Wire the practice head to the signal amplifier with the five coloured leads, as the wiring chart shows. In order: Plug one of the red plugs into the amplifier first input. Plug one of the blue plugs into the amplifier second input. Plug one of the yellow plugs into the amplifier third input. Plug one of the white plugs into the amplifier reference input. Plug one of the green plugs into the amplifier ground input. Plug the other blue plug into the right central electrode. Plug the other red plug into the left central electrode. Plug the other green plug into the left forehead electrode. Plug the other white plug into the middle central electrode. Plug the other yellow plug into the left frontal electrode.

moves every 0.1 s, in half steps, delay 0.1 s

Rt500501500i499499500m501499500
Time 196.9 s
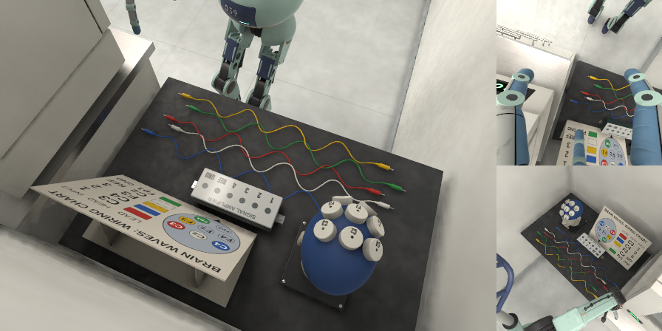C565 R433637432500600500583500444142t500418647i571541647m429541647e482531488

Rt500503500i494497501m506497501
Rt500521506i478488506m522488506
Rt500532507i478488505m522488505
Rt500532506i478487504m522487504
Rt500532502i478487501m522487501
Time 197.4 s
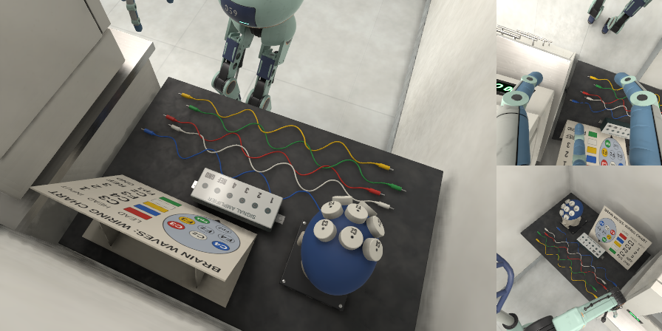C565 R433637432500600500583500444111t500436652i555532651m445532651e482531488

Rt500523499i479487499m521487499
Rt500516497i479488497m521488497
Rt500511496i482490496m518490496
Rt500511494i487492495m513492495
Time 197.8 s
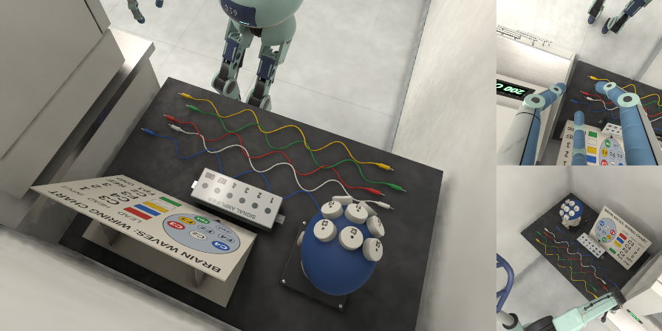C565 R433637432500600500583500444051t500469653i530517651m470517651e482531488

Rt500509495
hold
hold
Ri499500500m501500500
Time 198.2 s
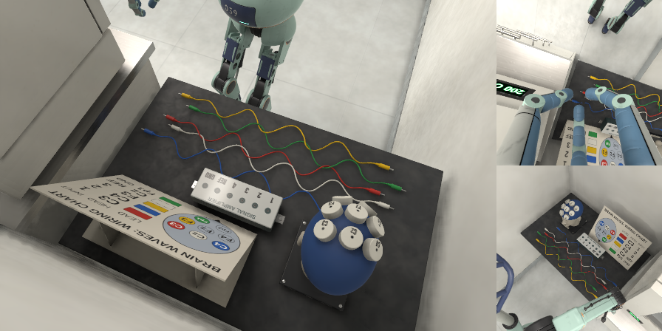C565 R433637432500600500583500444023t500481646i517509647m483509647e482531488

B500501500
B500503501
B500507502
B500511503
B500514504
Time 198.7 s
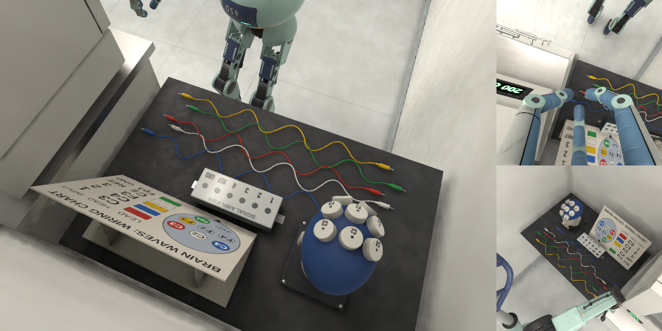C565 R435637430501600500583500444022t500481646i517510647m483510647e483531487

B500517505
B500521506
B500524507
B501526508
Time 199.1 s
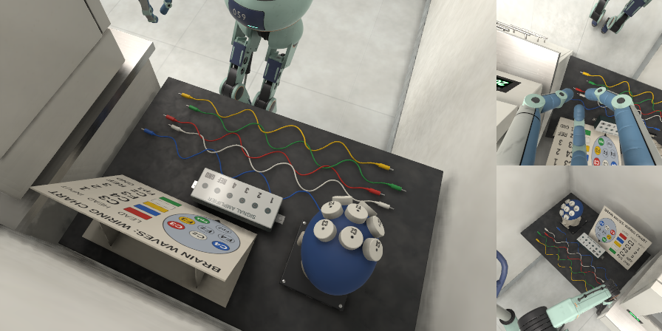C565 R443637425501600500584500445022t500481646i517510647m483510647e490531483

B501529508
B500531508
B500533509
B500535510
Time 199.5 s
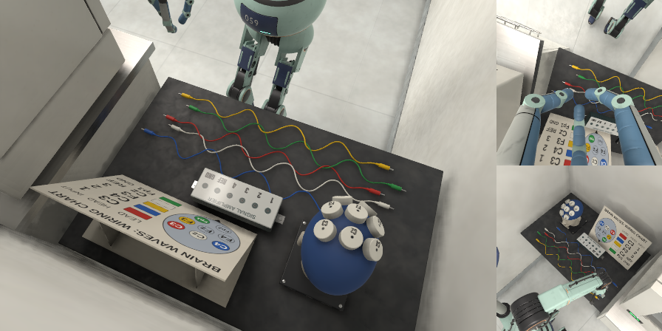C565 R455637416500600500585500448022t500481646i517510647m483510647e500531476

B500537511
B500538511
B500538511
B500538511
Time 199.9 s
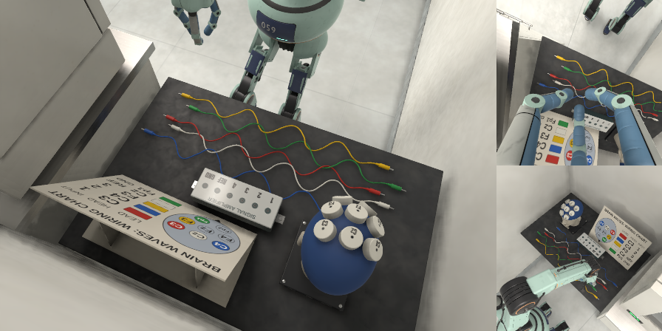C565 R472637406500600500587500450022t500481646i517510647m483510647e515531467

B500539511
B500539511
B500539511
B501537511
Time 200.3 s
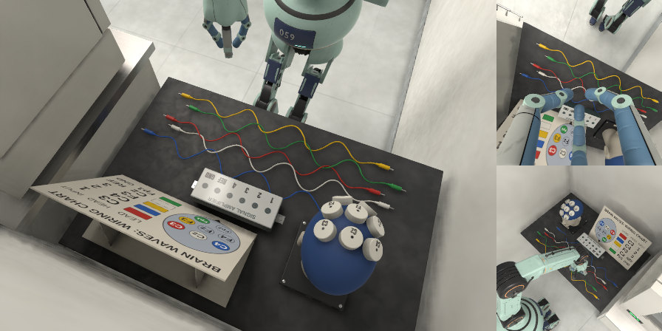C565 R490637395500600500588500453022t500481646i517510647m483510647e530531458

B501536510
B500535510
B500534510
B500531509
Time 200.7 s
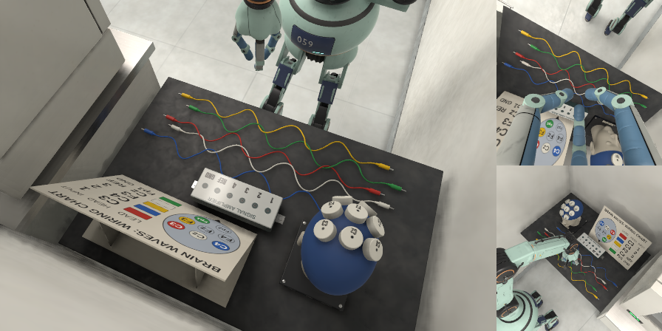C565 R506637386500600500590500456022t500481646i517510647m483510647e545531450

B500529508
B500527508
B500524507
B500521506
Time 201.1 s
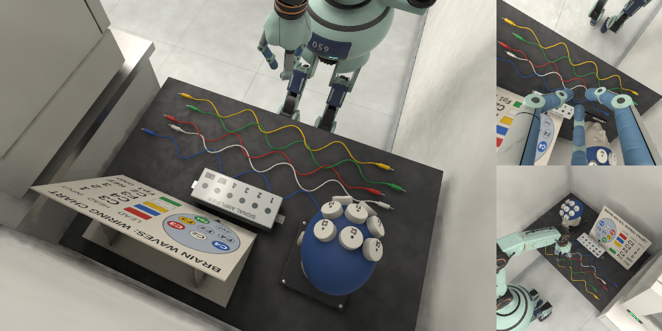C565 R519637380500600500591500458022t500481646i517510647m483510647e557531444

B500518505
B501515504
B501511503
B500508502
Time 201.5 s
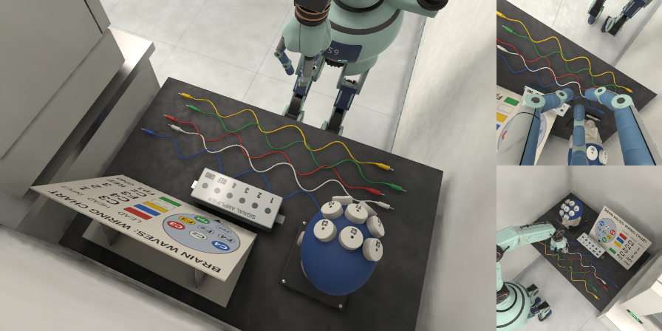C565 R527637376500600500591500460022t500481646i517510647m483510647e565531440

hold
hold
hold
hold
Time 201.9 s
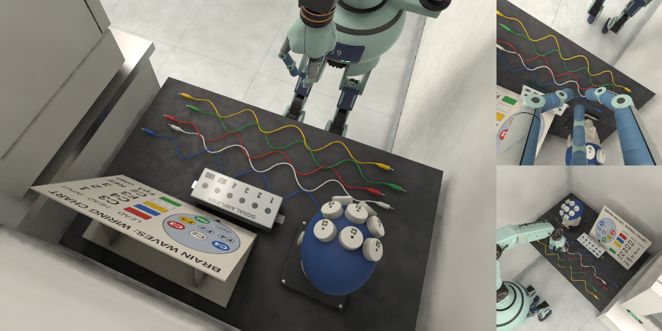C565 R529637375500600500592500460022t500481646i517510647m483510647e567531440

hold
hold
R497480501t500502499i497498499m503498499
R489462502t500506497i492495496m508495496
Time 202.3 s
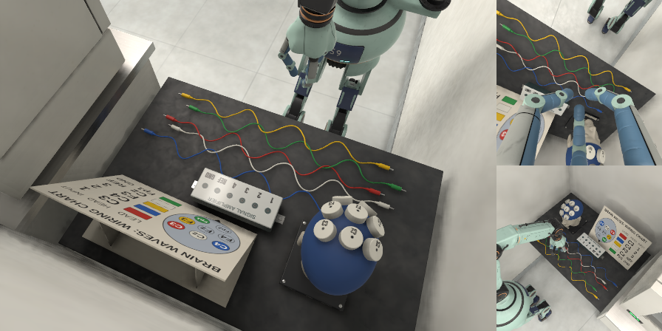C565 R529636375500600500592500460022t500481646i516510647m484510647e567531440

R464466505502500505500t500502499i496498498m504498498
R434484509506502511500t500506498i492496496m508496496
R410508511509502516500t500508496i490494494m510494494
R397530512510502523500t500508497i490494495m510494495
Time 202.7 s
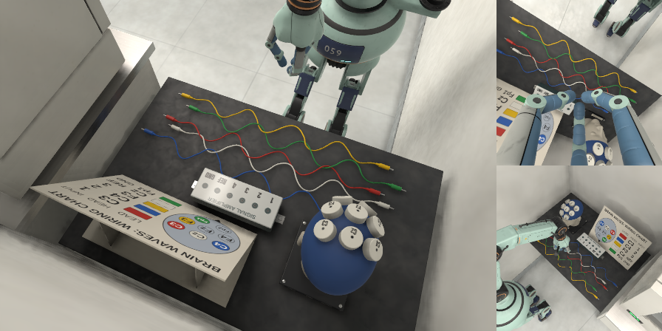C565 R518631377495600503591506459008t500486644i509506643m491506643e566531440

R394548513515504529500t500494503i508504504m492504504
R396562514517504534500
R403574512516504536500
R408582510517502539500i504503502m496503502
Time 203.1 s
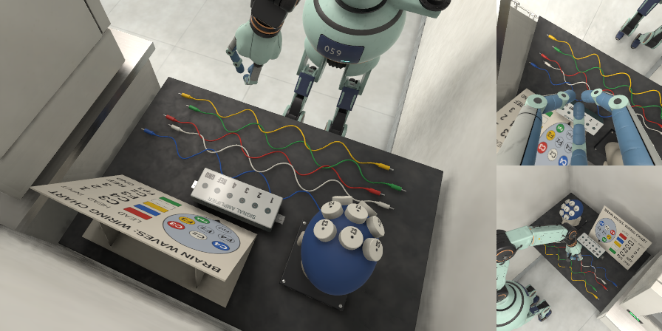C565 R495642380475596514587529459015t500484646i513507645m487507645e558536431

R415592510518502541500
R420598508517504541500
R424602507515504538500
R429602507514502535500
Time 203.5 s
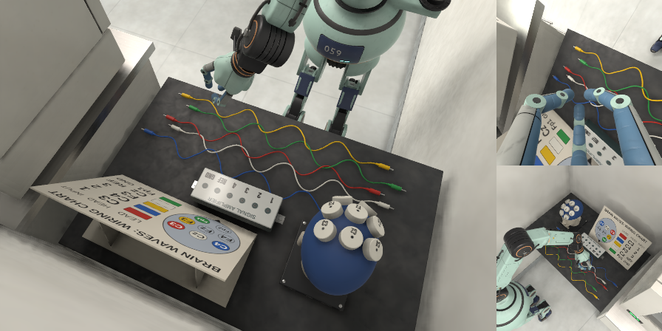C565 R476661383451583527574556462019t500482646i515509646m485509646e547548418

R433602507514502531500
R441596508512500526500
R451586509507500520500
R463572507505500515500
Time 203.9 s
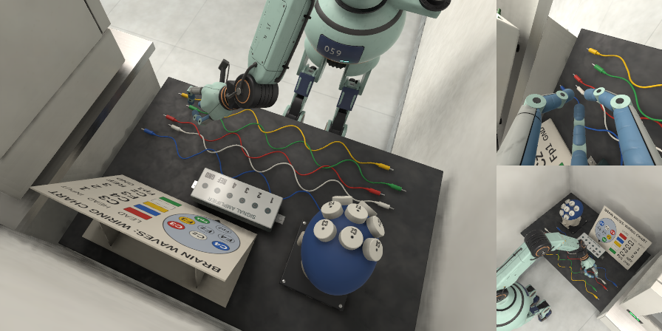C565 R462681385436568536560573468019t500482646i515509646m485509646e536568404

R476556508503500510500
R485542507
R492524503
hold
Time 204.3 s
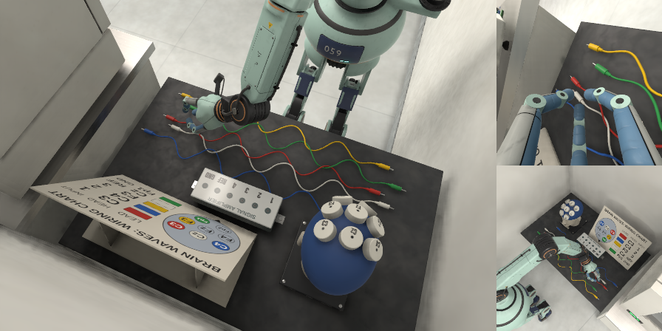C565 R456692387433564538556577469019t500482646i515509646m485509646e531580400

hold
hold
R481508504
R462518509500498500500
R452526514
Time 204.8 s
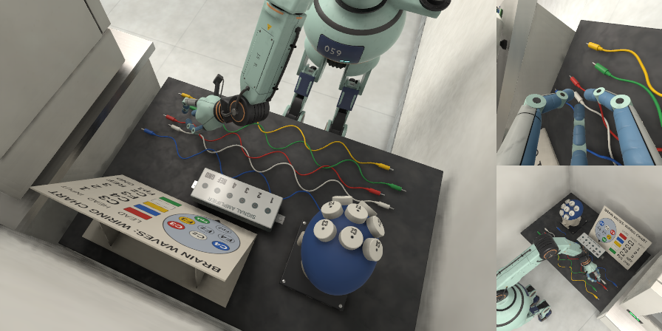C565 R455693387433564537556577469019t500482646i515509646m485509646e530581400

R451528516
R462532515498498499500
R474532512
R487530506
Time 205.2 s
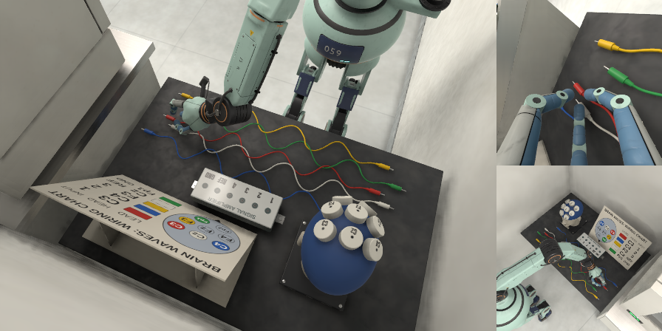C565 R445699390433564537557577469019t500482646i515509646m485509646e523588402

R495524502
R497518501
Rm495508504
R499510504503500499500m493510505
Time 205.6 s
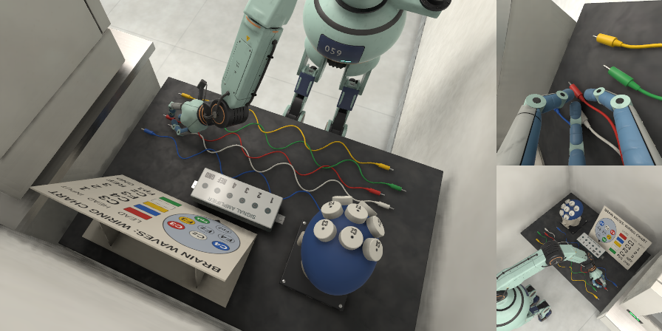C565 R444703390432565535557576469016t500482646i515509646m488499643e522591401

Rm492513505
Ri495498500m503508503
Ri485492494m519504495
hold
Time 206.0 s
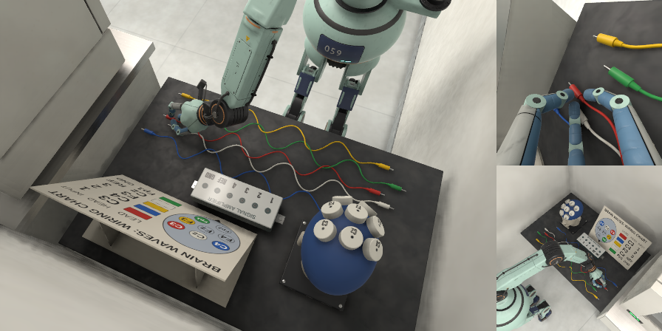C565 R444703391432564535557576469016t500482646i514508646m487498643e522591402

hold
Rm510505497
Rm509506498
hold
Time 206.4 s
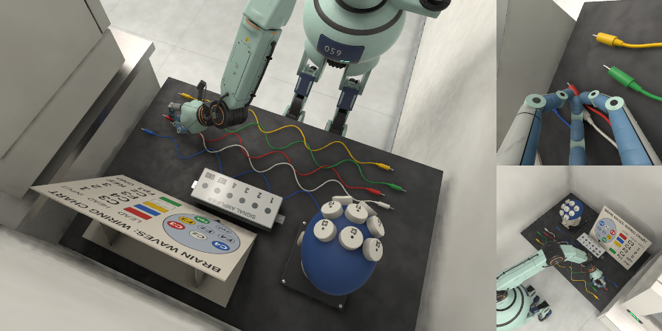C565 R443703391432565536557576469005t500482646i507505644m501495639e522592401

Rm507507499
hold
hold
R502502501i509503502m479516510
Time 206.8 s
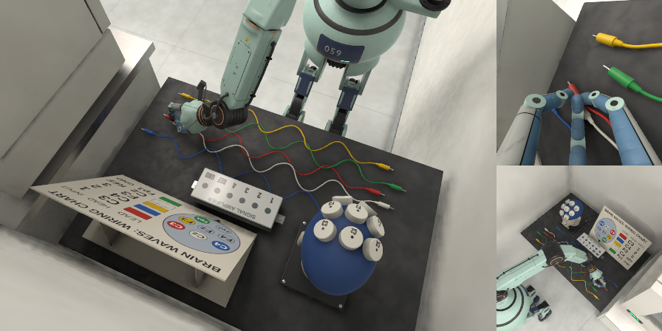C565 R443704391433565536557576470007t500482646i507505645m505494637e522592401

R502500501m473519511
Ri508503502m470522511
R502502501m475520508
R510494497m481521506
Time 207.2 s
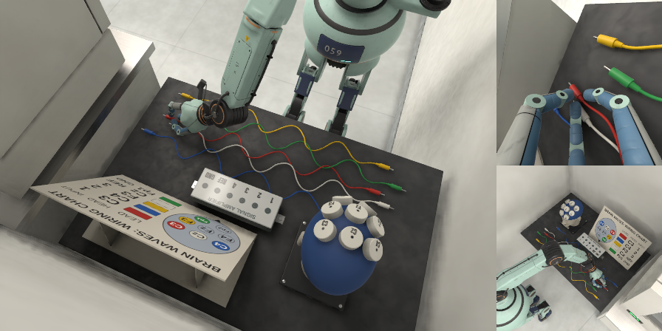C565 R444703391432564536557577469015t500482646i514508646m488500643e522591401

R519482495503502499500m485521506
R531474491502504501500m489520505
R540472490m494514503
R540474492500502500500m500507501
